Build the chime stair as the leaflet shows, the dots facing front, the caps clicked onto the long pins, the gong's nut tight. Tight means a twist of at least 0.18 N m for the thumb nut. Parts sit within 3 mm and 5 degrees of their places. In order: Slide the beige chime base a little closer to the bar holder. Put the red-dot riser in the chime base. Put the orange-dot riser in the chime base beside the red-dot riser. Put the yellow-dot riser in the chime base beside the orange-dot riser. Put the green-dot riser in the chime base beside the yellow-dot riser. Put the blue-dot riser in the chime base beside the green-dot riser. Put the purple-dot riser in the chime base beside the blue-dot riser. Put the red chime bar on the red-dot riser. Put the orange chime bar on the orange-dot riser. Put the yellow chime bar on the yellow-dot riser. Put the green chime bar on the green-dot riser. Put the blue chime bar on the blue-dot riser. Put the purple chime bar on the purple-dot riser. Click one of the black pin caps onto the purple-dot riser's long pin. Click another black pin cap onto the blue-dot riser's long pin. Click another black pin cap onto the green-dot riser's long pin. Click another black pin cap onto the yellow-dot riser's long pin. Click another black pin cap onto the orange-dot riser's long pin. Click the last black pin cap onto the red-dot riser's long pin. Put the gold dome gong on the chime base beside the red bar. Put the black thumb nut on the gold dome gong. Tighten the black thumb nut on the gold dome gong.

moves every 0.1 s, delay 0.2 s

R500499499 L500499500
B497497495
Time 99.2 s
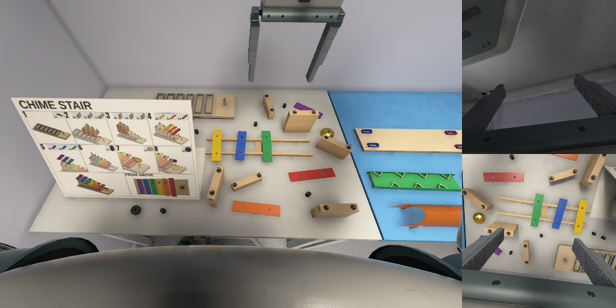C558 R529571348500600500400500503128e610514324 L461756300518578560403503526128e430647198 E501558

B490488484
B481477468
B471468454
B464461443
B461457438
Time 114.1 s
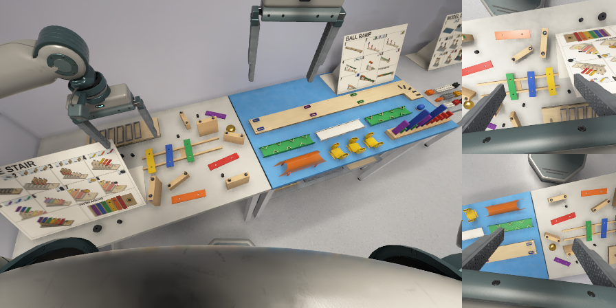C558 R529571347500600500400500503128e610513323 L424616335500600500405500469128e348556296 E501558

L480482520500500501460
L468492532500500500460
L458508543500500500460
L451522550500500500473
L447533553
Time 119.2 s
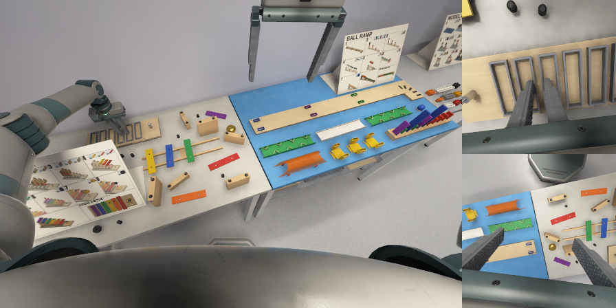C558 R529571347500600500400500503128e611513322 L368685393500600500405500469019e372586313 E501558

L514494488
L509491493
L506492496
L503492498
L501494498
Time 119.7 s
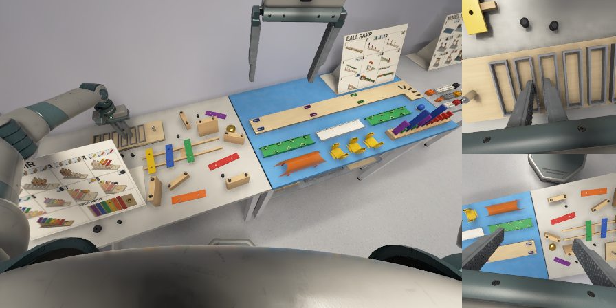C558 R529571347500600500400500503128e611513322 L373685390501600500405501469019e368585310 E501558

hold
hold
hold
hold
hold
L502498498500500500515
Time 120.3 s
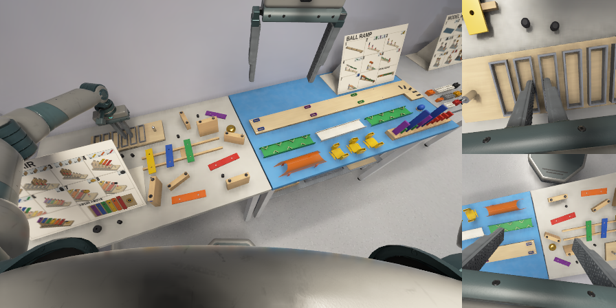C558 R529571347500600500400500503128e611513322 L373685390500600500405500469019e368586310 E501558

L502498498500500500506
hold
hold
L501501499
L503490499500501500500e499493503
L509479499500502500500
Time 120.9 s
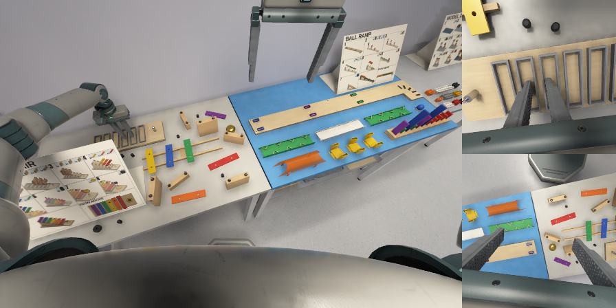C558 R529571347500600500400500503128e610513323 L373685391500600500405500469025e368586311 E501558

L525472499500507501500
L543474498500512500500
L561479497500517500500
L571485493500520500519
L576489488500523500500e511499511
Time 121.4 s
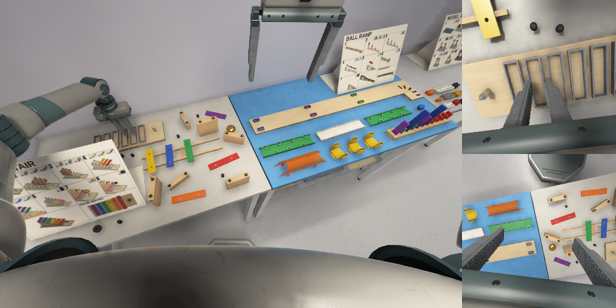C558 R529571347500600500400500503128e611513323 L381678391500600500403500477025e366581311 E501558

L576491482500525500500e511499511
L574492474500526500500
L571494466500527500500
L566494458499527500500
L561495451499528500500
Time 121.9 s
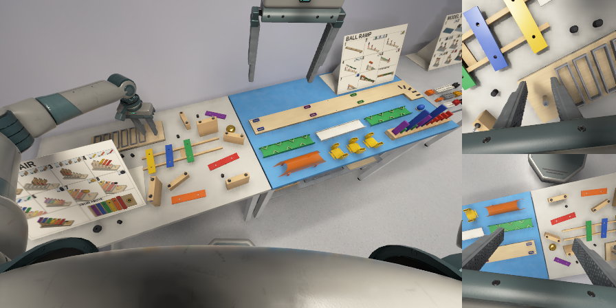C558 R529571347500600500400500503128e610513323 L410674384500600501400499510044e369581313 E501558

L554494444499527500500
L547495438499527500500e496501496
L540495432499526500500e494501494
L533496429499526499500e492500492
L527499427499524499500
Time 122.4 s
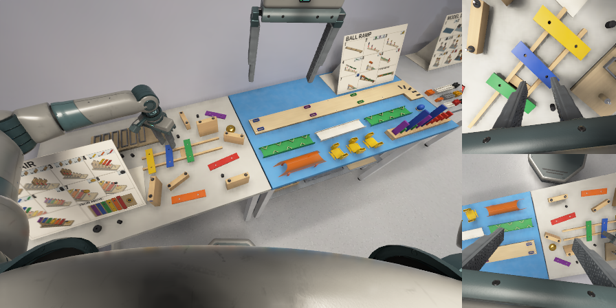C558 R529571347500600500400500503128e610513323 L432672364499600501411499546044e368582312 E501558

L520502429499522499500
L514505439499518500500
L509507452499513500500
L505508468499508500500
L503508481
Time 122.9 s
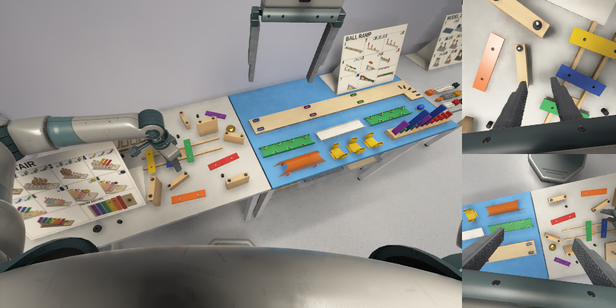C558 R529571347500600500400500503128e610513323 L441673337499600501429499571044e364585308 E501558

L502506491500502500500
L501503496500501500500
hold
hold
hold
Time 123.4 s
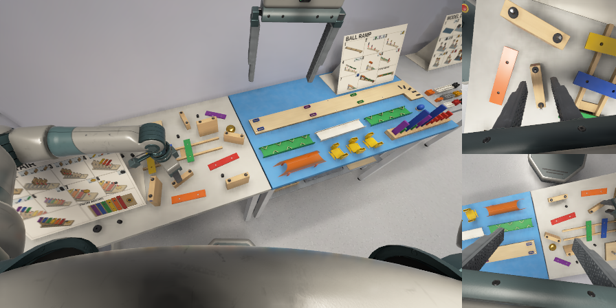C558 R529571347500600500400500503128e610513323 L442676331500600501433499575044e364586307 E501558

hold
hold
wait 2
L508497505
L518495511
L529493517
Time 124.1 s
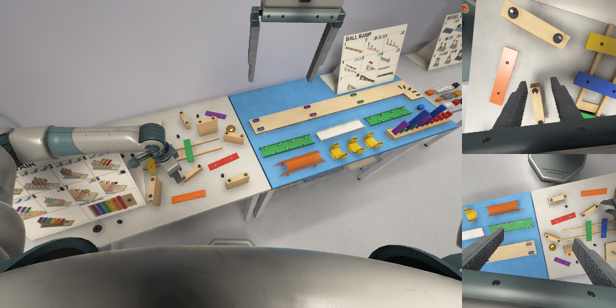C558 R529571347500600500400500503128e610513323 L442676331500600500433499575044e364586307 E501558

L535494521
L533497519
L527502515
L518504509
L510505505e511502508
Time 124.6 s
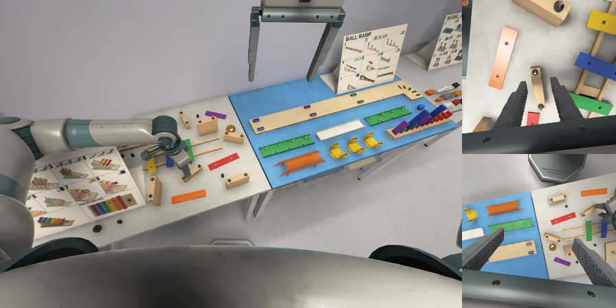C558 R529571347500600500400500503128e610513323 L453674338499600500433500575044e375589316 E501558

hold
hold
hold
L500500499
hold
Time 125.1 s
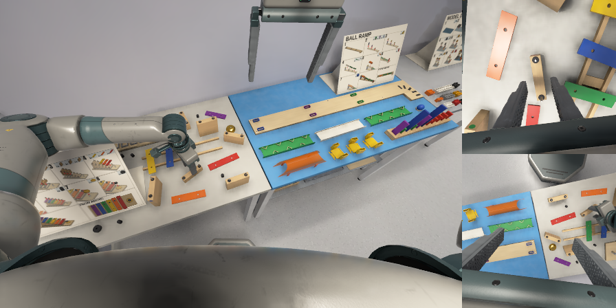C558 R529571347500600500400500503128e610513323 L457676340500600500433499575044e377589318 E501558

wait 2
L500507499
L500515499
L500523498
L500525498500500499500
L500521499
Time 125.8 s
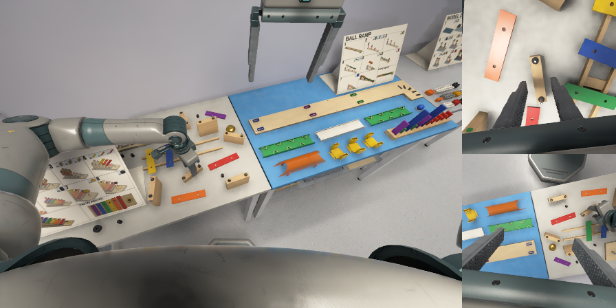C558 R529571347500600500400500503128e610513323 L456680340499600500433499575044e378591317 E501558

L500514499
L501508499
L501503499
hold
L500499499500500500460
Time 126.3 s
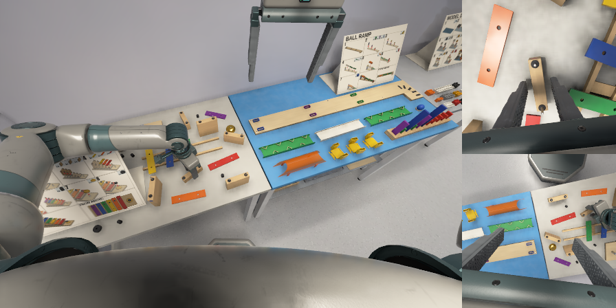C558 R529571347500600500400500503128e610513323 L457686340500600500433500575044e379595316 E501558

L500499499500500500460
L500499499500500500471
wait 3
L500485499
L499469500
L494450504500497500500
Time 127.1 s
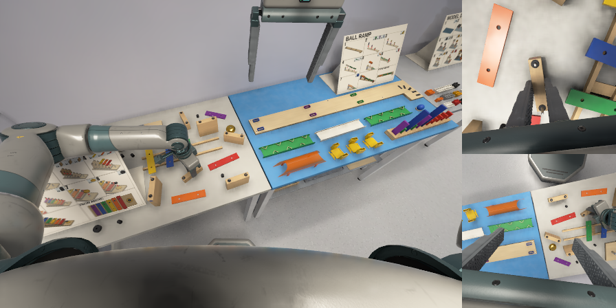C558 R529571347500600500400500503128e610513323 L457686340500600500433500575021e378594316 E501558

L487440510500493500500e485466505
L473442520500487501500
L460452530499481501500
L449468538499476500500
L442481544500473500500
